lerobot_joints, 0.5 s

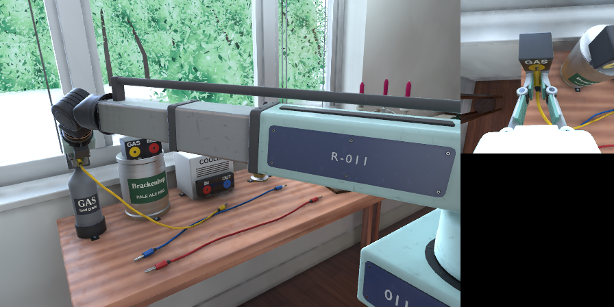R joints 58 94 130 155 -28 -55 39, 439 -798 1032, 0 -74 -68, -100 -1 0, 13. Torso joints 639. Base. Camera 502 115 1269, -49 -82 -29, -85 52 -5
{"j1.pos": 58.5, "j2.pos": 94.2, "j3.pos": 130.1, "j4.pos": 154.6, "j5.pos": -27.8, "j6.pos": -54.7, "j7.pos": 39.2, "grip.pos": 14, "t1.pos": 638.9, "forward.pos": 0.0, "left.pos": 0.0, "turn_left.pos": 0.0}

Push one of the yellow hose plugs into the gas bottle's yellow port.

{"j1.pos": 59.1, "j2.pos": 93.6, "j3.pos": 136.4, "j4.pos": 160.9, "j5.pos": -28.7, "j6.pos": -52.5, "j7.pos": 39.4, "grip.pos": 0, "t1.pos": 638.8, "forward.pos": 0.0, "left.pos": 0.0, "turn_left.pos": 0.0}
